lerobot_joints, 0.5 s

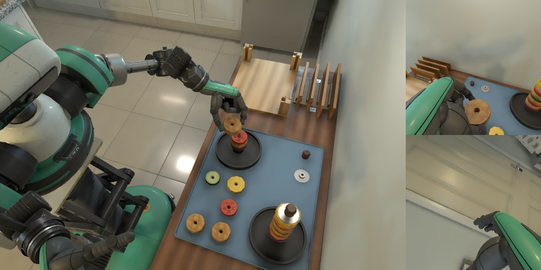R joints 51 -2 -1 139 -20 -87 100, 505 -250 460, 93 32 17, 34 -93 -11, 96, tips 15 -12 123, 21 106 124, 4 106 125, -13 107 122, -28 104 102. L joints 58 52 -25 126 46 -98 93, 525 206 239, 36 -44 -82, -77 -64 1, 30, tips 15 -15 124, 15 -76 125, 6 -44 64, -10 -42 57, -22 -41 52. Torso joints 230. Base. Camera 641 -253 855, -24 53 -82, 94 34 -6
{"right_j1.pos": 51.2, "right_j2.pos": -1.9, "right_j3.pos": -1.4, "right_j4.pos": 138.8, "right_j5.pos": -20.2, "right_j6.pos": -87.4, "right_j7.pos": 99.9, "right_grip.pos": 100, "right_thumb_x.pos": 14.9, "right_thumb_y.pos": -12.0, "right_thumb_z.pos": 123.1, "right_index_x.pos": 21.1, "right_index_y.pos": 105.7, "right_index_z.pos": 124.2, "right_middle_x.pos": 4.0, "right_middle_y.pos": 106.3, "right_middle_z.pos": 125.3, "right_ring_x.pos": -12.5, "right_ring_y.pos": 106.7, "right_ring_z.pos": 121.6, "right_little_x.pos": -28.1, "right_little_y.pos": 104.4, "right_little_z.pos": 102.2, "left_j1.pos": 58.2, "left_j2.pos": 51.8, "left_j3.pos": -24.5, "left_j4.pos": 126.4, "left_j5.pos": 45.8, "left_j6.pos": -98.3, "left_j7.pos": 93.3, "left_grip.pos": 31, "left_thumb_x.pos": 14.9, "left_thumb_y.pos": -15.2, "left_thumb_z.pos": 124.4, "left_index_x.pos": 14.8, "left_index_y.pos": -75.5, "left_index_z.pos": 125.1, "left_middle_x.pos": 6.4, "left_middle_y.pos": -44.4, "left_middle_z.pos": 64.2, "left_ring_x.pos": -10.4, "left_ring_y.pos": -41.8, "left_ring_z.pos": 57.1, "left_little_x.pos": -21.8, "left_little_y.pos": -41.3, "left_little_z.pos": 52.1, "t1.pos": 230.4, "forward.pos": 0.0, "left.pos": 0.0, "turn_left.pos": 0.0}

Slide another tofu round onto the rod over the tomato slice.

{"right_j1.pos": 51.2, "right_j2.pos": -1.9, "right_j3.pos": -1.3, "right_j4.pos": 138.8, "right_j5.pos": -20.1, "right_j6.pos": -87.4, "right_j7.pos": 99.9, "right_grip.pos": 100, "right_thumb_x.pos": 14.9, "right_thumb_y.pos": -12.0, "right_thumb_z.pos": 123.1, "right_index_x.pos": 21.1, "right_index_y.pos": 105.6, "right_index_z.pos": 124.3, "right_middle_x.pos": 3.9, "right_middle_y.pos": 106.3, "right_middle_z.pos": 125.3, "right_ring_x.pos": -12.6, "right_ring_y.pos": 106.7, "right_ring_z.pos": 121.6, "right_little_x.pos": -28.1, "right_little_y.pos": 104.3, "right_little_z.pos": 102.2, "left_j1.pos": 50.6, "left_j2.pos": 59.9, "left_j3.pos": -14.7, "left_j4.pos": 122.3, "left_j5.pos": 52.2, "left_j6.pos": -90.7, "left_j7.pos": 85.5, "left_grip.pos": 15, "left_thumb_x.pos": 15.9, "left_thumb_y.pos": -22.1, "left_thumb_z.pos": 123.4, "left_index_x.pos": 15.8, "left_index_y.pos": -67.6, "left_index_z.pos": 124.1, "left_middle_x.pos": 6.3, "left_middle_y.pos": -44.6, "left_middle_z.pos": 64.9, "left_ring_x.pos": -10.6, "left_ring_y.pos": -42.0, "left_ring_z.pos": 56.9, "left_little_x.pos": -21.4, "left_little_y.pos": -41.3, "left_little_z.pos": 52.0, "t1.pos": 230.3, "forward.pos": 0.1, "left.pos": 0.0, "turn_left.pos": 0.0}
